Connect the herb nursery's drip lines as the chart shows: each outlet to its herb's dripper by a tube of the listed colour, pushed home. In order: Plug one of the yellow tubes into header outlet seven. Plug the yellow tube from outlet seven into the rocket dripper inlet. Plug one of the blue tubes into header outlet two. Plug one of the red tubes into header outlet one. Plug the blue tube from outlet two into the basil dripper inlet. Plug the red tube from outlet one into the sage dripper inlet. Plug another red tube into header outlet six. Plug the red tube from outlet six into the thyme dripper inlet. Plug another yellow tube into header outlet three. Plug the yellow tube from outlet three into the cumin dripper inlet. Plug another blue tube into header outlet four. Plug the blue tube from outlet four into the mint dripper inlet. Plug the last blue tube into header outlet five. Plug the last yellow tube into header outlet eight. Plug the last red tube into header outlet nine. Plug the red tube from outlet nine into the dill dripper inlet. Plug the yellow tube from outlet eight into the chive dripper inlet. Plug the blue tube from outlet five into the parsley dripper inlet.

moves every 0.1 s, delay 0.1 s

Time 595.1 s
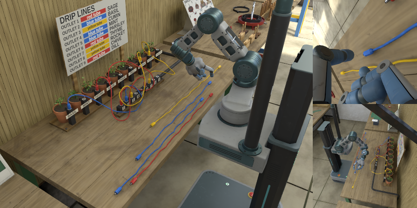C535 R566711626559574531423541549019t500459657i483500622m500496645r523500594e557611574

hold
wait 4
R504510504500503500500
R507520507500506501500
R507525508499506501500
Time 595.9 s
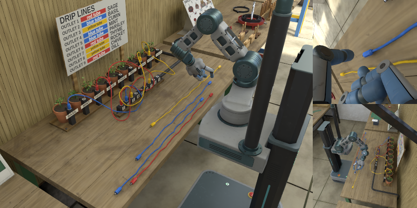C535 R567714627560574530424541551018t500459657i483500622m500495645r523500594e556612575

R506523506499505500500
R503519503
R501516501
R500509500
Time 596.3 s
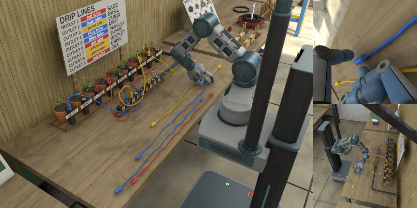C535 R569723629562575525427541555018t500459657i483500622m500495645r523500594e553619581

hold
R500501500
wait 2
Rt500507503
R500501500500500500500
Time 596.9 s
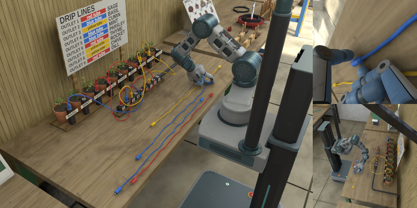C535 R569724629561575526427541555017t500459657i483500622m500494644r523500594e553620581

Rt500508503
Rt500512500
Rt500514498
Rt500516497
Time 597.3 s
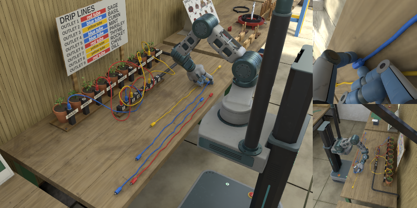C535 R569724629561575525427541555008t500467661i483500622m500495644r523500594e553620581

Rt500519494m500496497
Rt500521492m500494496
Rt500522491m500492494
Rt500522491m500491493
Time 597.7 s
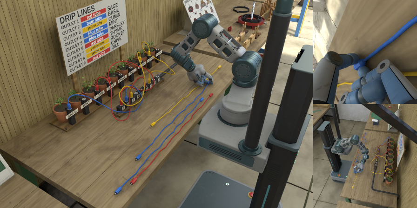C535 R570724629562574525428542555005t500472661i483500622m500496645r523500594e552620581

Rt500522491m500490492
Rt500522490m500490491
hold
R498497501
R498487501
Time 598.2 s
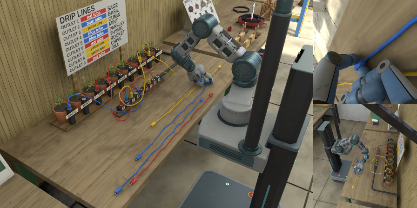C535 R570724629562574525428542555004t500473660i483500622m500496645r523500594e552620581

R500473500m500490492e512483491
R501462500m500490492e517480488
R501466500
R500483500
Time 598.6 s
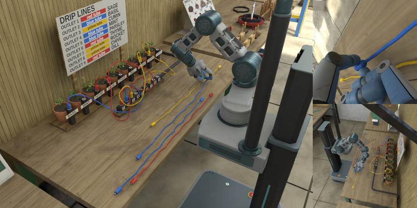C535 R569714629561575526427541555004t500475660i483500623m500498646r523500594e557614578

hold
R500500500
hold
hold
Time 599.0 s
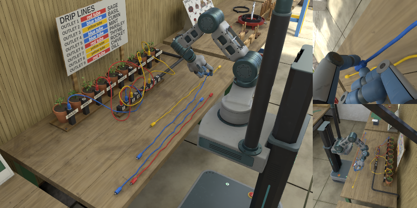C535 R569710629561575525427541555004t500475660i483500623m500498646r523500594e558612577

R492493492499504506500
R484486484498509512500
R477479475497513518500
R472476470497516522500
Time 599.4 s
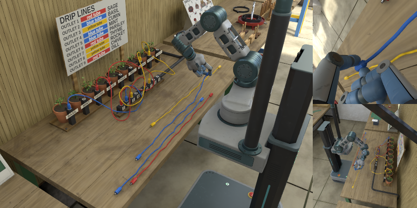C535 R566707625556580521427535559004t500475660i483500623m500498646r523500594e562609575

R470475468496517525500
R469477468495517525500
R467480470495518525500
R466482471495518525500
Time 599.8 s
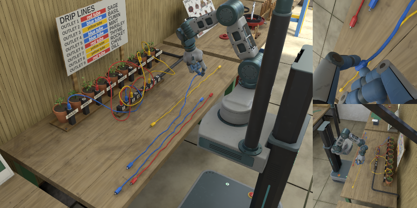C535 R553698612530595507435515574004t500476659i483500623m500499646r523500594e578599567

R465485472495517525500
R464489473495517526500
R462492473495517526500
R461494473494518526500e519499488
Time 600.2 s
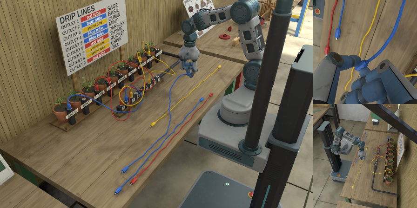C535 R537692600497600499452499588004t500477659i483500623m500499647r523500594e590595561

R461495474494518526500
R461495475495517526500
R461496476496517526500
R460499477496517526500
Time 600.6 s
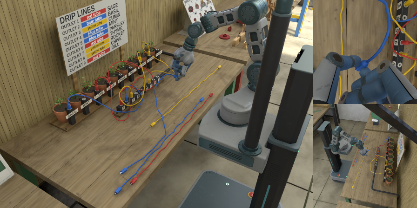C535 R520690590462592498478493597004t500477659i483500623m500500647r523500594e596595556

R459502482495517526500
R458506488496517526500
R457513494496518525500e474515502
R456517499496517525500e465523505
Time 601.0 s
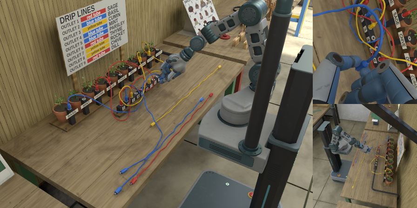C535 R502690583433574507505495600004t500477659i483500623m500500647r523500594e594595554

R457519503497515523500
R459519506498513519500
R463518506499509513500
R468516506499505507500
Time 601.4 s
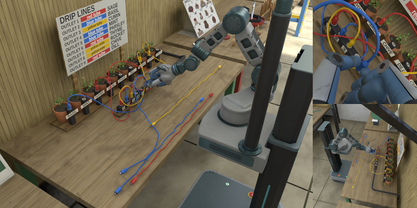C535 R483697584416551521527505596004t500478659i483500623m500500647r523500594e578606556

R475513506500502503500
R481510505
R490505503
hold
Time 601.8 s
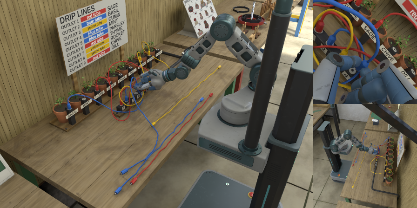C535 R472703586414546524530507595004t500478659i483500623m500500647r523500594e567613558

hold
hold
hold
hold
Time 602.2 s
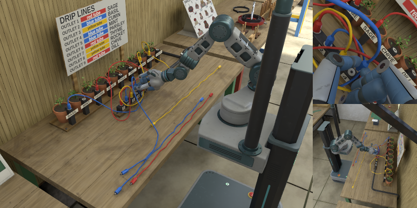C535 R472703587414546524530507595004t500478659i483500623m500500648r523500594e567614559

hold
R501505497
R503509495501499500500
R502509497
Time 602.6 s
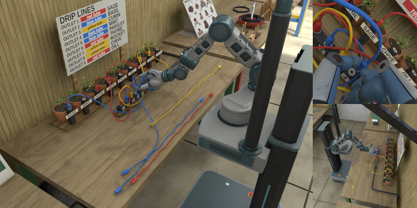C535 R472704587414546524531507595004t500478659i483500623m500500648r523500594e566614559

R500507500
R498506502
R498505502
R498504501
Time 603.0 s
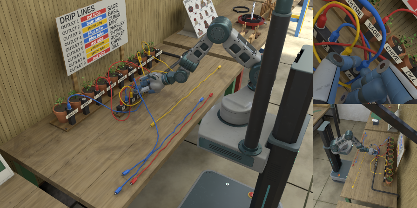C535 R472707586414545524530506595004t500478659i483500623m500500648r523500594e565616559

R499503501
R500503500
R500503500
hold
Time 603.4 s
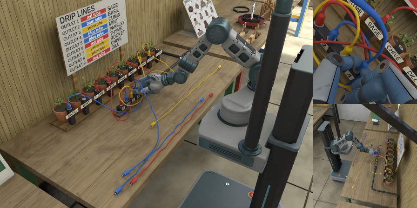C535 R471708587414545524530506595004t500478658i483500623m500501648r523500594e564617560

R500502499
hold
hold
hold
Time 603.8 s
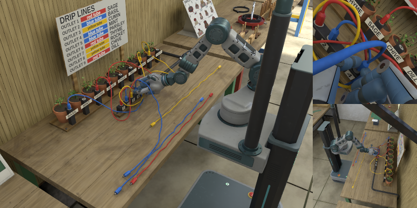C535 R471708587414545524530506595004t500478658i483500623m500501648r523500594e564617560

hold
hold
R500505499
R500508499
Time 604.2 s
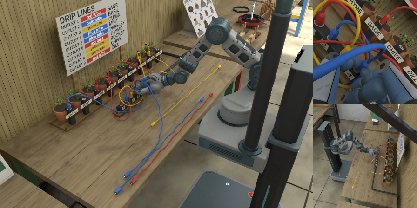C535 R471708587414545524530506595004t500478658i483500623m500501648r523500594e564617560

R500510499
R500512499
R500512499499500499500
R500509499
